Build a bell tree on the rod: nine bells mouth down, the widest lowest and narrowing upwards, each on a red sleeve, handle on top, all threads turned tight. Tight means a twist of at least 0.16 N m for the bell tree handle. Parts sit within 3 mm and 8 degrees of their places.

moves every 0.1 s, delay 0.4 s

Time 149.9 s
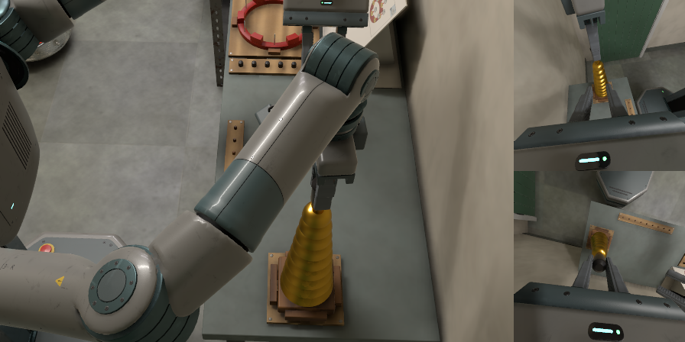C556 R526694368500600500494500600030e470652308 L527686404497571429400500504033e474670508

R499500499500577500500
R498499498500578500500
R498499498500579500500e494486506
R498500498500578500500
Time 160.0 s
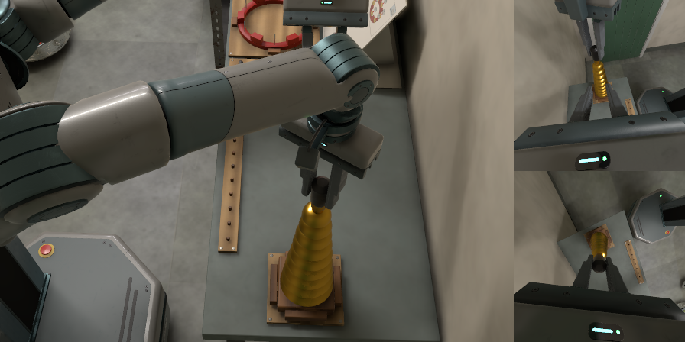C556 R526695368500600500418500557030e449617330 L527686404497571429400500504033e474670508

hold
hold
R500499499
hold
hold
R500499499500502500522
hold
R499499499
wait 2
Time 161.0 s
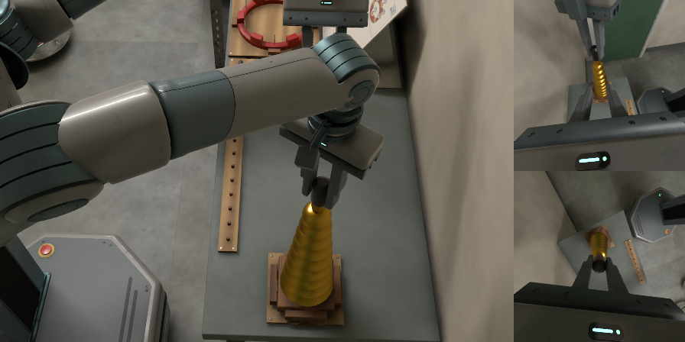C556 R526695368500600500418500558031e449618330 L527686404497571429400500504033e474670508

R498493499e504503498
R498486499e505505494
R497472497e505507487
R494458495e505509481
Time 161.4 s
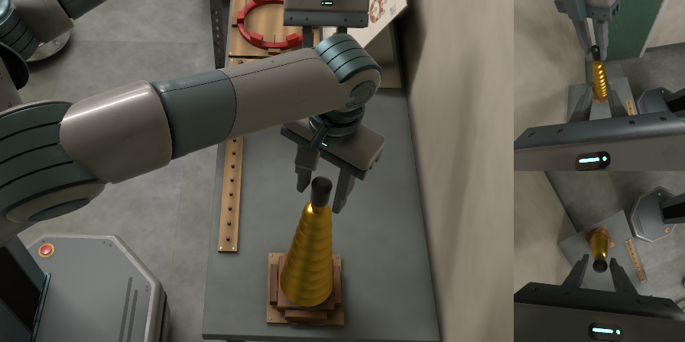C556 R526695368500600500419500559052e449617330 L527686404497571429400500504033e474670508

R486452487e498503477
R478454479
R466463469
R456473461
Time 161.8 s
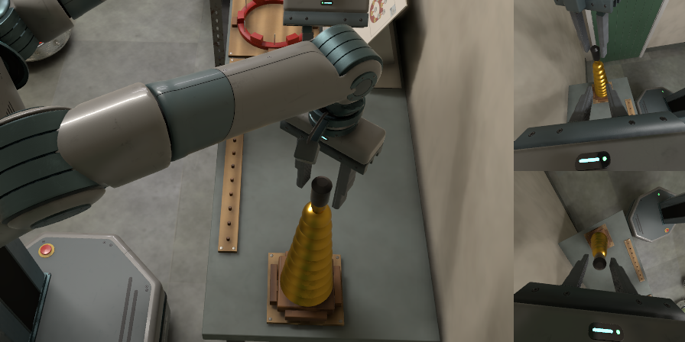C556 R525688367500600500419500559052e450618327 L528686404497571429400500504033e474670508

R449482455
R447490452e461493442
R454495458e469501446
R464498468
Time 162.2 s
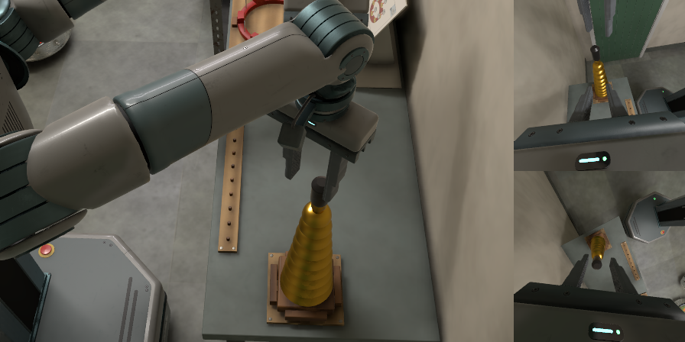C556 R518676360500600500419500559052e443615317 L527686404497571429400500504033e474670508

R478499480
R488499491
R494499497
hold
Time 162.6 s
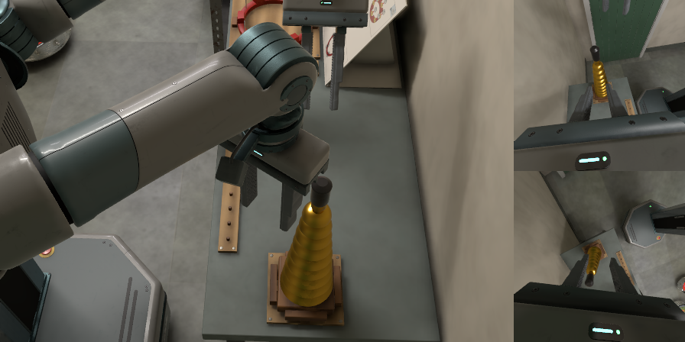C556 R503673346500600500419500559052e431613300 L527686403497571429400500504033e474670508

hold
hold
hold
hold
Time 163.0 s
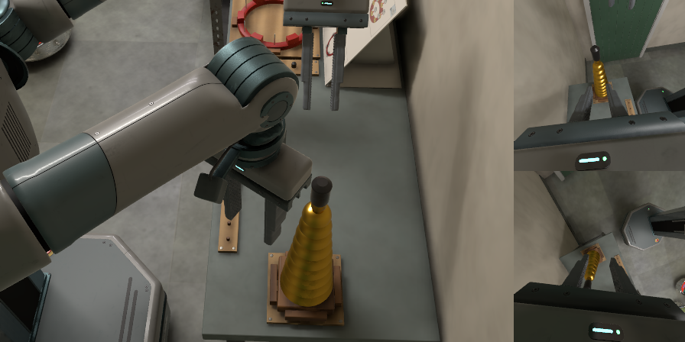C556 R500673344500600500419500559052e429613297 L527686404497571429400500504033e474670508

hold
hold
hold
hold
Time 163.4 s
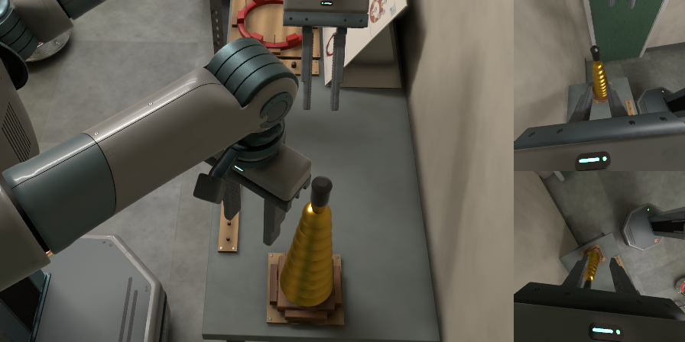C556 R500673344500600500419500559052e429613297 L527686403497571430400500504033e474670508

hold
hold
hold
hold
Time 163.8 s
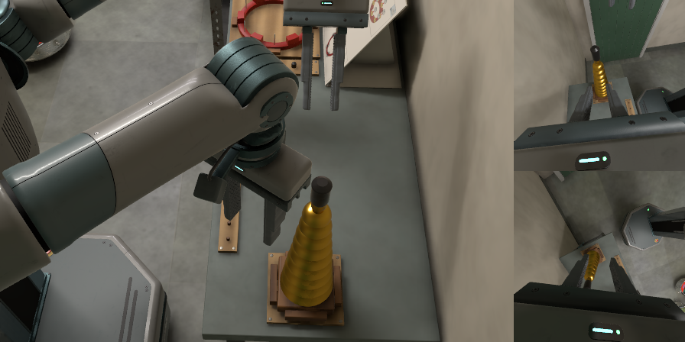C556 R500673344500600500419500559052e429613297 L527686403497571430400500504033e474670508

done
